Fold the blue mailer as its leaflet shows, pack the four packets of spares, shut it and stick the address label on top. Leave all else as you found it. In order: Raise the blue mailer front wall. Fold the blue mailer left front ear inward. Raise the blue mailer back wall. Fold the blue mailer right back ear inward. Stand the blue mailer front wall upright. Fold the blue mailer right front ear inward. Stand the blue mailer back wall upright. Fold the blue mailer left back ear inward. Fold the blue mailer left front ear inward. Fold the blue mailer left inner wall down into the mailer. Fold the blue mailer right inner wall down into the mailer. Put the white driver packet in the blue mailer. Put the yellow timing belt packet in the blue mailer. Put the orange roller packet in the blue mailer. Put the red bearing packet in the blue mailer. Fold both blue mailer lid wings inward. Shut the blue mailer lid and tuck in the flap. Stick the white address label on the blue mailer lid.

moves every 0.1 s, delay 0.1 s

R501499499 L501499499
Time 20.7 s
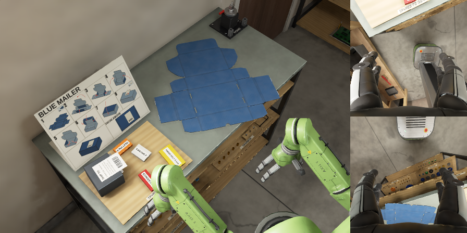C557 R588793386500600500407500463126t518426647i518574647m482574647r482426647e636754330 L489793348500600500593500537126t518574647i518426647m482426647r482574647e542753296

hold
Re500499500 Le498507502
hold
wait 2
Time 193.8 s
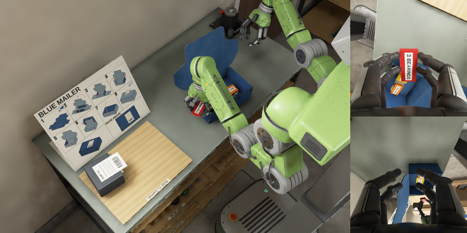C557 R581791544469593478559501420029t518477647i518523646m482523646r482477647e629757490 L523808465500600499415500552034t519525646i518475646m482476646r482526646e559769399

L539508553501526499500
L536520550501524500500
L525534535502518500500
L513545516502509500500
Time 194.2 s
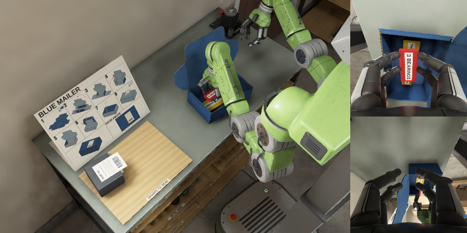C557 R581791544469593478559501420029t518477647i518523646m482523646r482477647e629757490 L538814486500600498438501579034t519525646i518475646m482476646r482526646e560770414

L504543503e502518497
L501531499e501511496
L500516498
L500508497
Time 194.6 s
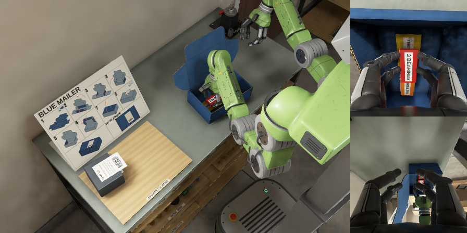C557 R581791544469593478559501420029t518477647i518523646m482523646r482477647e629757490 L540829489500600499442500581021t519518644i518481645m482476646r482526646e561777416

Lt500512505i500493503m500498502r500498501
Lt500514506i500493503m500499501r500494501
Li500492503m500499501r500493500
Lt500510504r500491500
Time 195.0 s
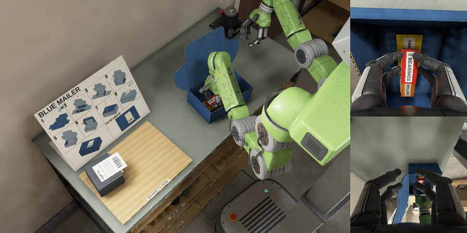C557 R581791544469593478559501420029t518477647i518523646m482523646r482477647e629757490 L540829489500600500442499581021t519515643i518478646m482475647r482528647e561778415

Lt500511504i500499500m500502500r500491499
L500500499500500500500t500512504i500501500m500503500r500490499
L500500499t500513504r500490498
Lt500511504m500504500r500490498
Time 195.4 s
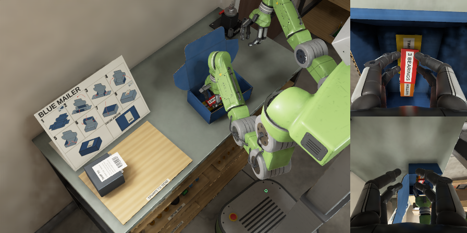C557 R581791544469593478559501420029t518477647i518523646m482523646r482477647e629757490 L540828489499600501441499581031t519523646i518476647m482473648r482526648e561778415

Lt499500500m500506499r500490497
Lt500495498m500507498
Lt500494498i500501499m500509498
Lr500491497
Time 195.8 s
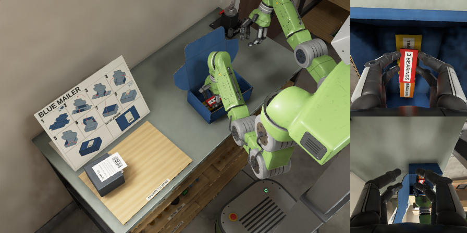C557 R581791544469593478559501420029t518477647i518523646m482523646r482477647e629757490 L540829489499600500441499581034t518525647i518476647m482472648r482524647e561778415

Li500502499m500510497
Lm500511497r500490497
Lt500498500m500512497r500490497
L499499498m500512497
